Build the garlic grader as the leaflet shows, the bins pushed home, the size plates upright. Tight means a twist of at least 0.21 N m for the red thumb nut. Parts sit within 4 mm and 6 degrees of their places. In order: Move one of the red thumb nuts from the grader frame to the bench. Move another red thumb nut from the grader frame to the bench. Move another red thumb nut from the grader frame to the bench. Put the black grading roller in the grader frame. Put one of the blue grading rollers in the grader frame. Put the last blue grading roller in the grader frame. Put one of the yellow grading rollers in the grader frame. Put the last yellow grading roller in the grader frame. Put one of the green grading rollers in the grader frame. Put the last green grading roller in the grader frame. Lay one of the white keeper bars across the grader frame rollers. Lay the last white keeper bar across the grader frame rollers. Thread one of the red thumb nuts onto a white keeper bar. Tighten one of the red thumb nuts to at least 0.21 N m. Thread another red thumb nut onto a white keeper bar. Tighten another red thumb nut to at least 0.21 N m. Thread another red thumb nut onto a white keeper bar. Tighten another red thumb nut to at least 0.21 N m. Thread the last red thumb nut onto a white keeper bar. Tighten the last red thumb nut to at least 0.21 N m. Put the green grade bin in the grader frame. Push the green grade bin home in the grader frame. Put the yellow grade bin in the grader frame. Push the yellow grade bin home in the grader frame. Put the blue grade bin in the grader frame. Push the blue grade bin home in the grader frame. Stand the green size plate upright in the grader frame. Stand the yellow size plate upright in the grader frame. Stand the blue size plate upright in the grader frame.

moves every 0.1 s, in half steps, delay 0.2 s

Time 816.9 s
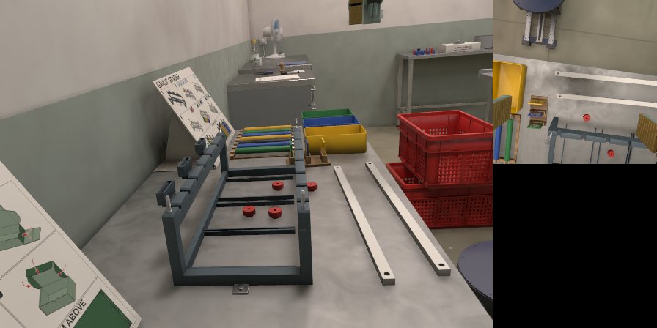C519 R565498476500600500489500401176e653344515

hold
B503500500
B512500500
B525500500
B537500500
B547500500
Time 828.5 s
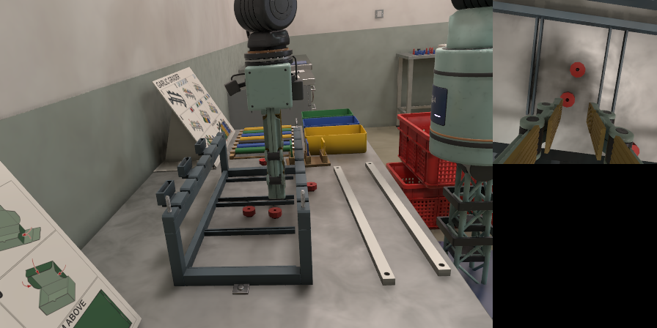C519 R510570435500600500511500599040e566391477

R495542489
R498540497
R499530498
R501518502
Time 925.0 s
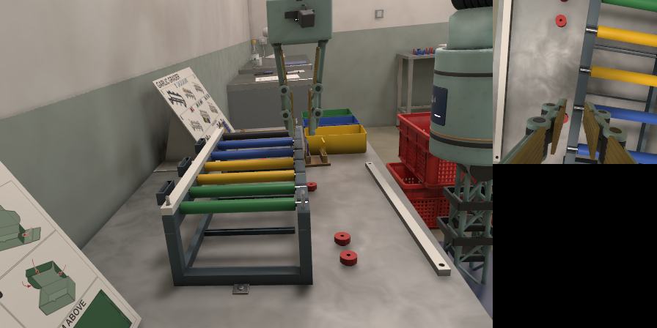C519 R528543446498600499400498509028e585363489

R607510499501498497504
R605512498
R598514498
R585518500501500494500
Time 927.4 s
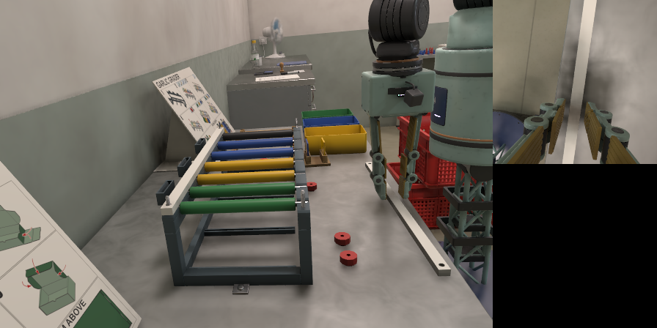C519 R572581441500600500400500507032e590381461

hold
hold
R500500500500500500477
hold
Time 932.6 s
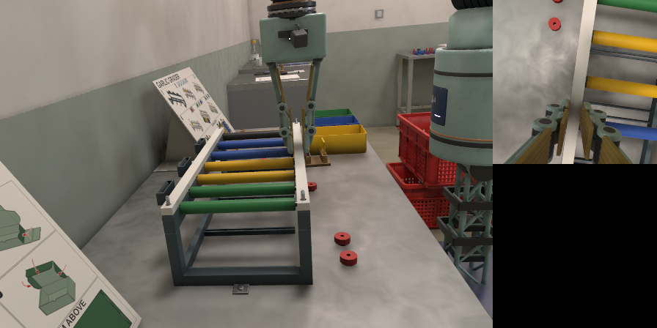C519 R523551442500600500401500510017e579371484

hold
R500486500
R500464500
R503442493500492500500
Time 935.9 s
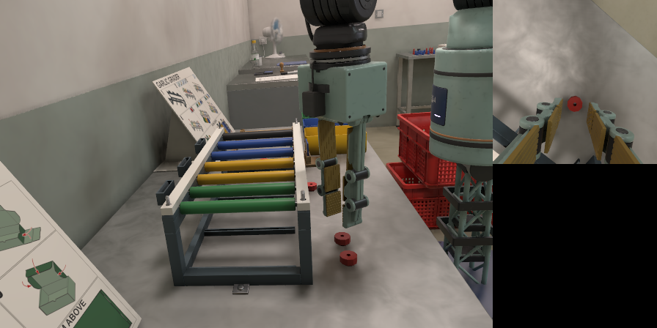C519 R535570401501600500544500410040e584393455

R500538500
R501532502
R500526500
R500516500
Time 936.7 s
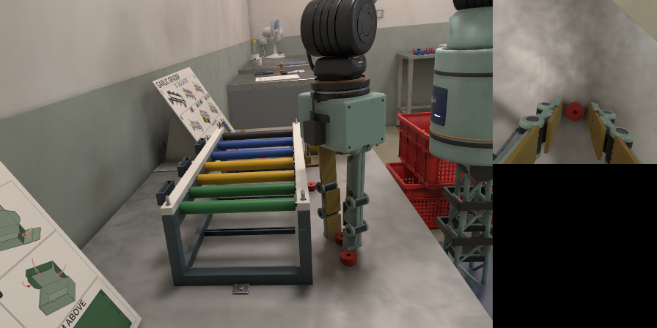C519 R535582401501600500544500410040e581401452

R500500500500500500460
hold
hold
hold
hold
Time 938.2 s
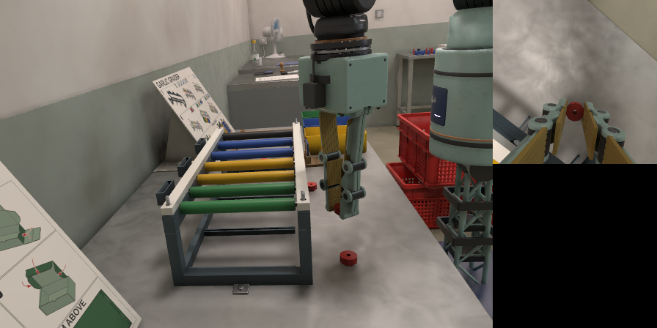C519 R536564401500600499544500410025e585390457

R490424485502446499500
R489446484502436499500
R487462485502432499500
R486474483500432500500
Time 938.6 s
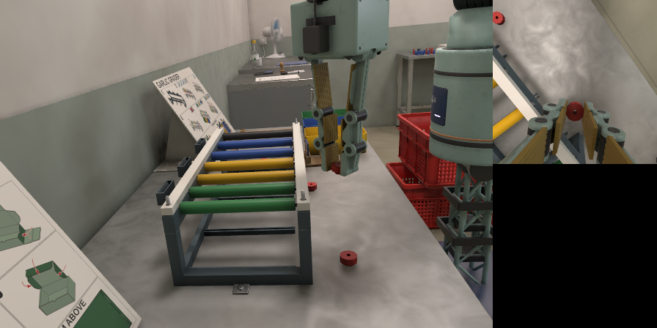C519 R534546399500600500568500427025e590379462

R486478483500434500500
R489482484500434500500
R489486484498434501500
R489488484498434501500
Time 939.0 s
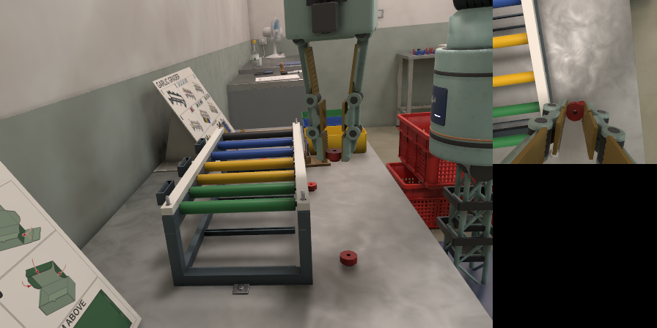C519 R531540396500600500595500468025e591379462

R487490485500436500500
R486494483500436500500
R489496484500434500500
R489496484498434501500
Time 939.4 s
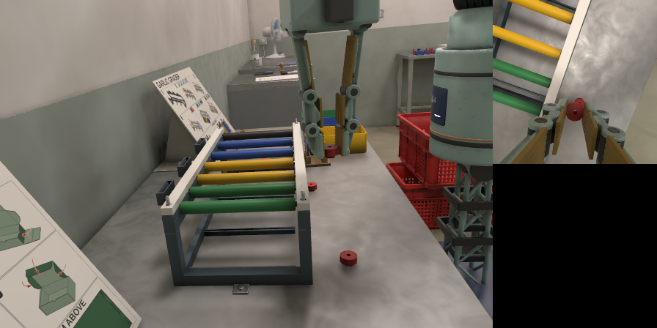C519 R529537392500600500599500516025e591380462

R489496484498436501500
R487498485498434501500
R487498485498434501500
R487498485500436500500
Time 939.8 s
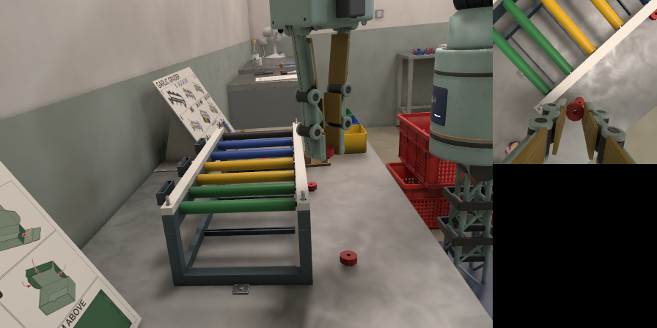C519 R526537389500600500579500561025e590382460

R489498484500436500500
R489500484500434500500
R489502484498434501500
R487502485498434501500
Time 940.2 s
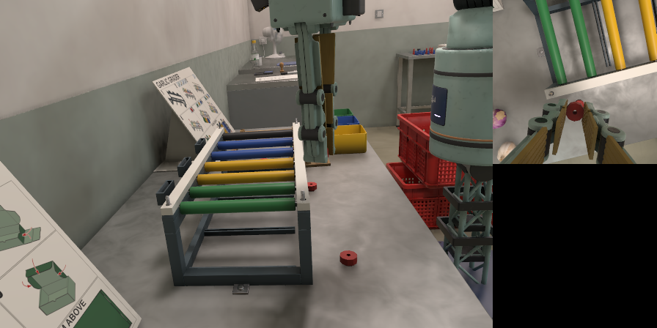C519 R524536385500600501541499591025e588385458

R487504485498434501500
R487504485498436501500
R490508485498436501500
R490512485500442500500
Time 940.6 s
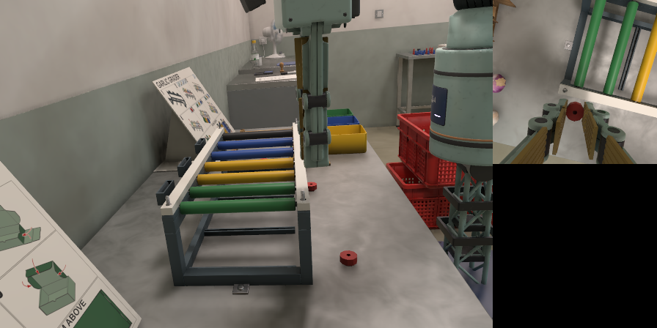C519 R521537382500600500493500600025e587388457

R492516488500452500500
R493520490498464501500
R497520495498478501500
R499516498498490501500
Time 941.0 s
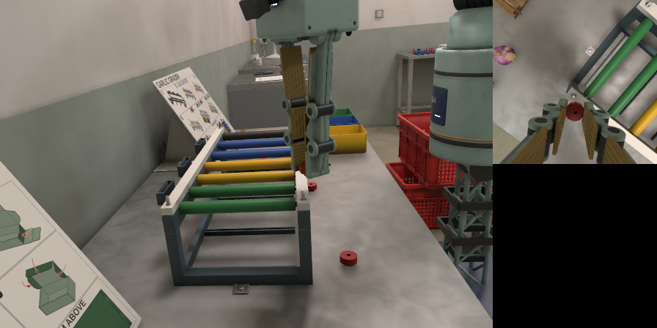C519 R519540379500600500455500589025e585392455

hold
R500500500
R500500500500500500500
hold
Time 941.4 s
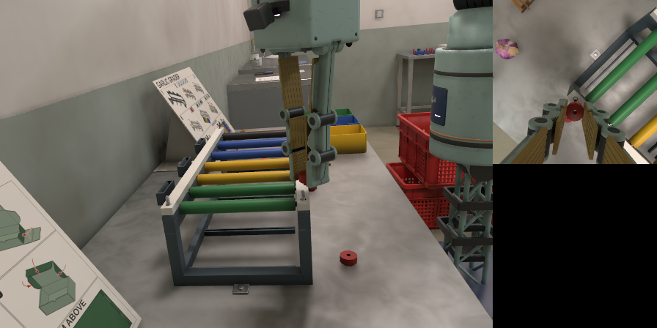C519 R519542379500600499449500586025e585394454

hold
hold
R496500498
R495500496
R492500496
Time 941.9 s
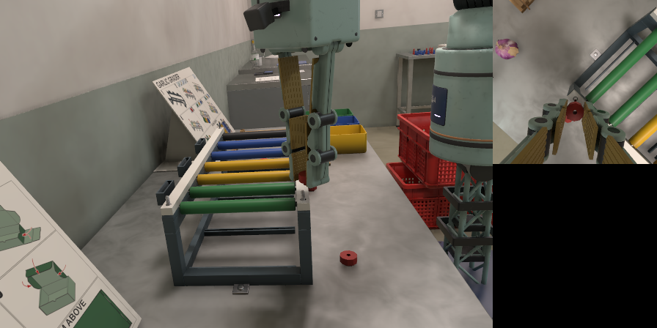C519 R519542379500600500449500586025e585394454

R492500496
R492502496
R493502493
R494504495
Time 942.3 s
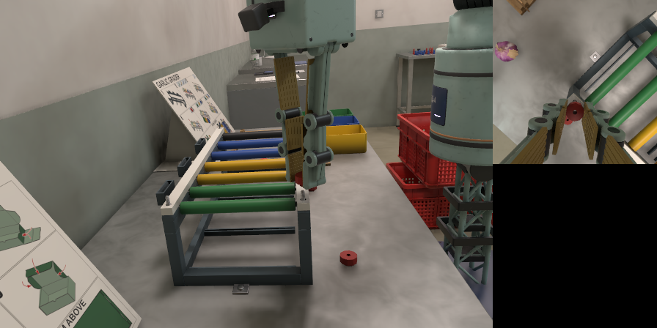C519 R517542378500600500449500586025e584396453

R496504498
R500508500
R500508500
R500510500
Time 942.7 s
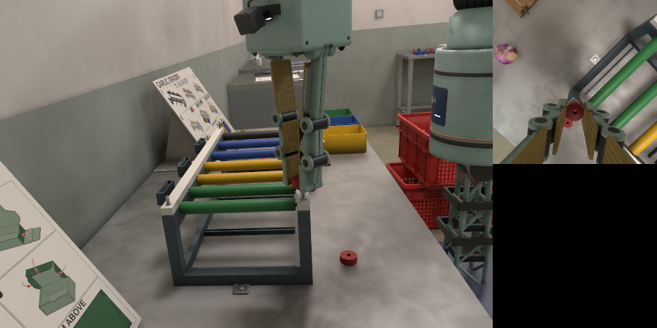C519 R516543377500600500449500586025e583397453

R500510500
R500512500
R500512500
R500508500
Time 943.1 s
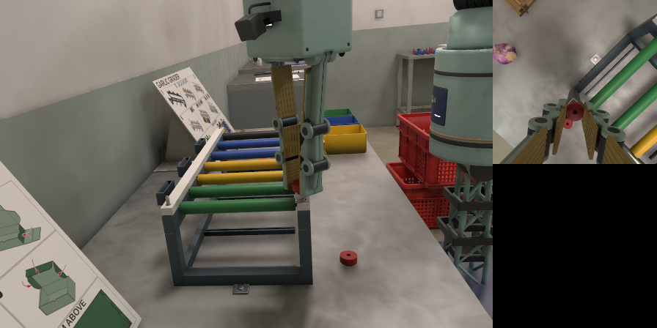C519 R516545377500600500449500586025e583398452

R500498500
hold
hold
hold
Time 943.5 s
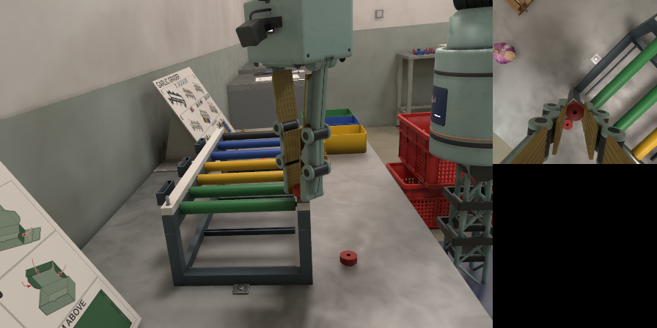C519 R516546377500600500449500586025e583399452

hold
hold
R500502500
R500502500
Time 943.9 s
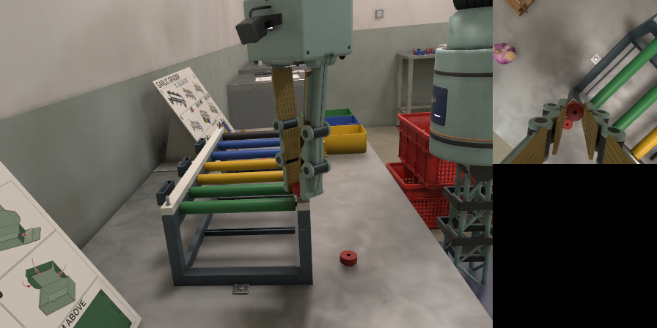C519 R516546377500600499449500586025e583398452

R500504500
R500506500
hold
R500504500
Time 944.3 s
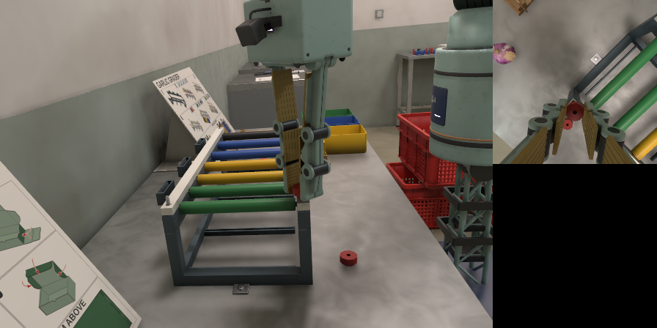C519 R516546377500600500449500586025e583399452

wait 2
R500504500500534500500
R500504500500568500500
R500504500500582500500
R500504500500584500500
R500504500500584500500
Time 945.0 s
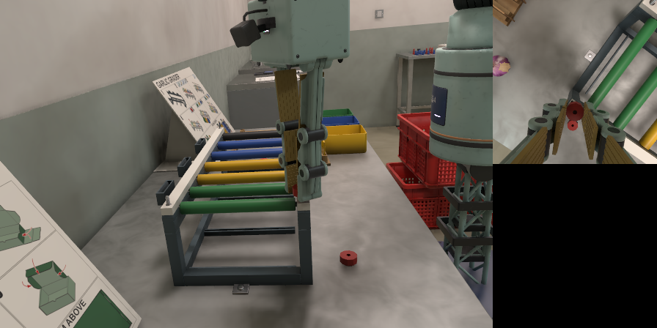C519 R516546377500600500471500596025e583399452

R500504500500584500500
R500504500500584500500
R500504500500586500500
R500504500500586500500
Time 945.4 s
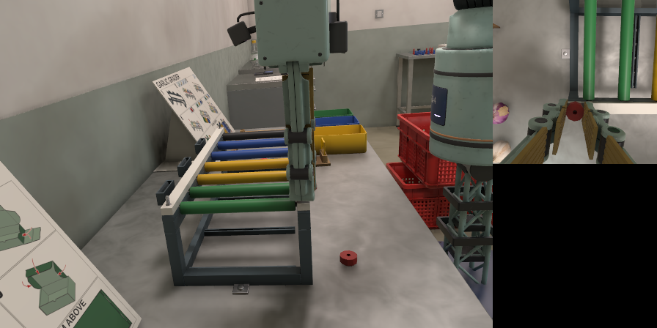C519 R516546377500600500531500595025e583399452

R501504502500584500500
R501504502500584500500
R501504502500584500500
R501504502500584500500
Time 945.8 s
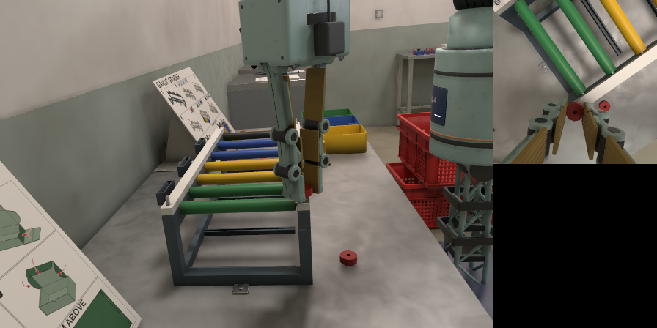C519 R516546377500600500581500559025e583399452

R501504502500584500500
R501504502500586500500
R501504502500586500500
R501504502500584500500
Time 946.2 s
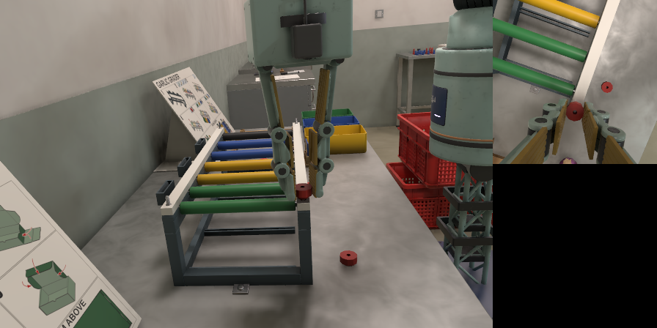C519 R516546377500600500600500502025e583399452

R501504502500584500500
R501504502500584500500
R501504502500586500500
R501504502500584500500
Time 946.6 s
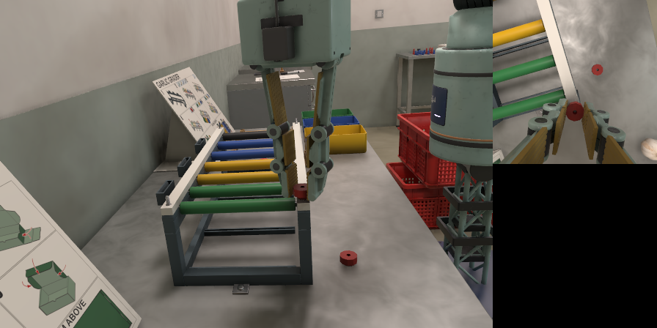C519 R516547377500600500582500443025e582399452

R503504501500584500500
R503504501500584500500
R503504501500586500500
R503504501500586500500
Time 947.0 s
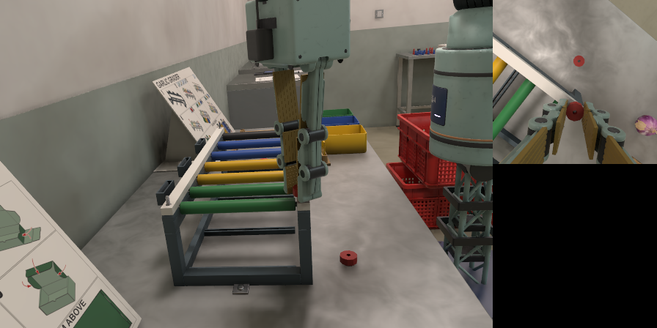C519 R516547377500600500534500406025e582399452

R503504501500584500500
R503504501500584500500
R503504501500584500500
R503504501500584500500
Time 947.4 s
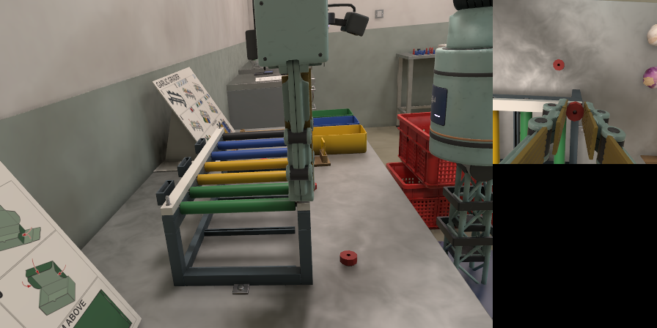C519 R516547377500600500473500404025e582399452

R503504501500586500500
R502504499500586500500
R502504499500584500500
R502504499499584498500
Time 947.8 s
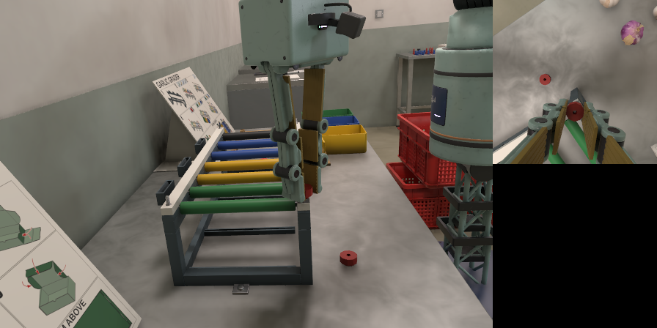C519 R516547377499600500422500438025e583399452

R502504499499584498500
R502504499500584500500
R502504499500580500500
R502504499500572500510
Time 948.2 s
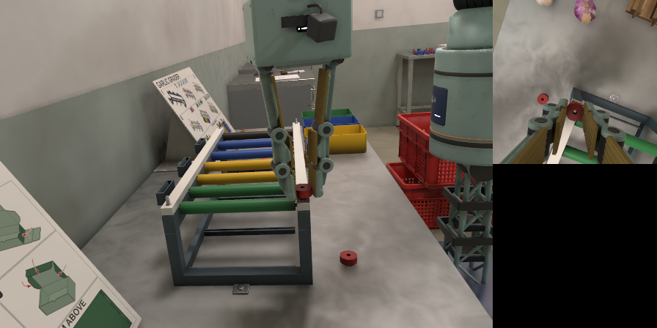C519 R516547377500600500400500494025e582399452

R502504499500546500500
R502504499500518500500
R500502500
R500498500500496500500
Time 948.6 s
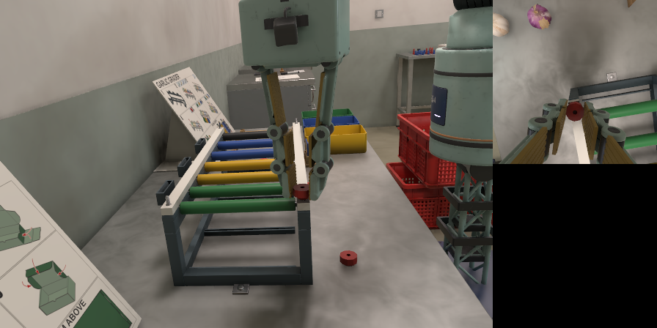C519 R516547377500600500409500542029e583399452

R500498500500470500500
R500500500500438500500
R500500500500422500500
R500500500499418498500
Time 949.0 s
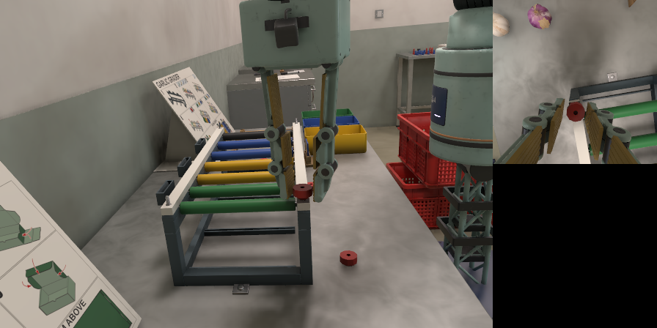C519 R516547377500600500406500535035e583400452

R500500500499418498500
R498500501500418500500
R500500500500418500500
R500500500500418500500
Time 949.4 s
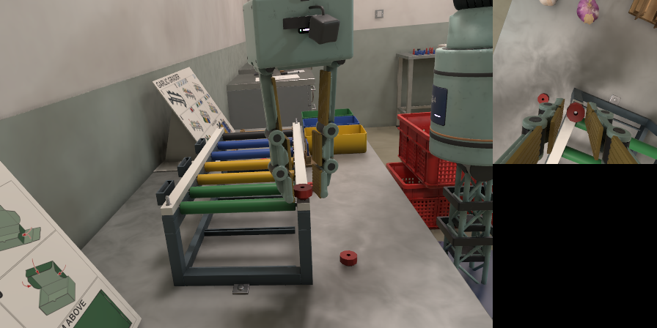C519 R516547377500600500403500477035e582399452

R500500500500418500500
R500500500500418500500
R500500500500418500500
R500500500500420500500
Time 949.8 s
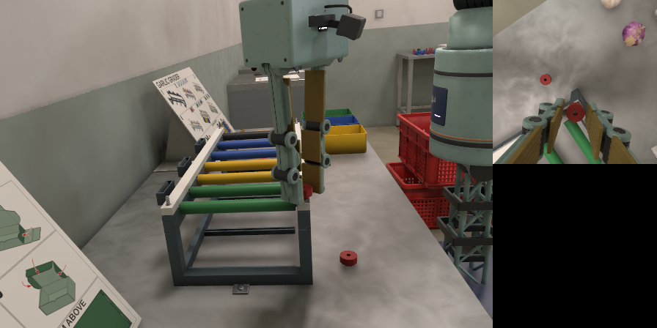C519 R516547377500600500433500425035e582399452

R500500500500420500500
R500500500500418500500
R500500500500418500500
R500500500500418500500
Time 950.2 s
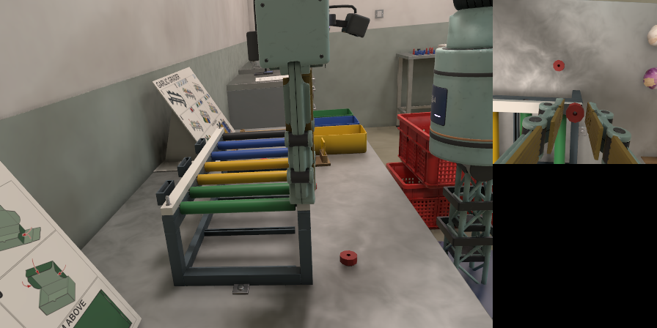C519 R516547377500600500488500401035e582399452

R500500500500420500500
R500500500500420500500
R500500500500418500500
R500500500500418500500
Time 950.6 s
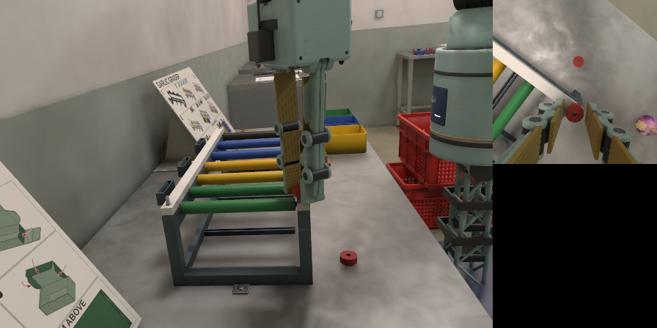C519 R516547377500600500547500412035e582399452

R500500500500418500500
R500500500500418500500
R500500500500420500500
R500500500500420500500
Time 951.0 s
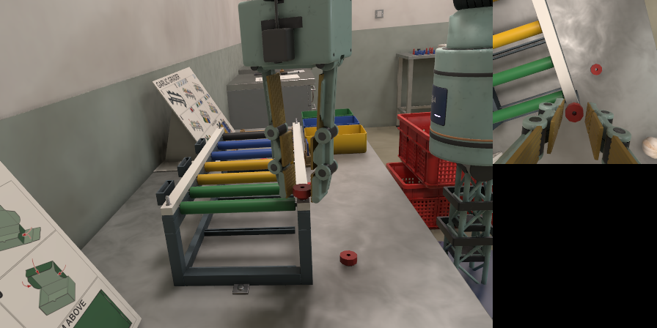C519 R516547377500600500589500454035e582399452

R500500500500418500500
R500500500500418500500
R500500500500418500500
R500500500500418500500
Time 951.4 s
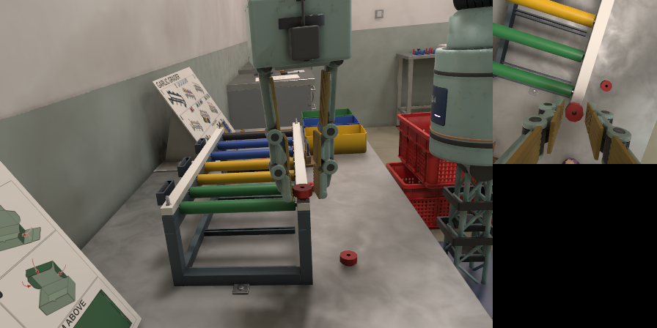C519 R516547377500600500599500513035e582399452

R500500500500420500500
R500500500500420500500
R500500500500418500500
R500500500500418500500
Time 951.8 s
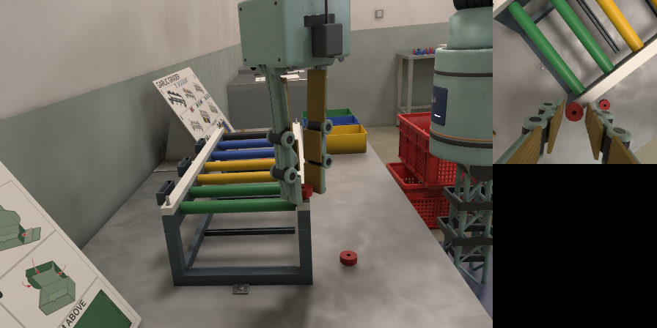C519 R516547377500600500574500567035e582399452

R500500500500424500500
R500500500500436500500
R500500500500456500500
R500500500500480500500
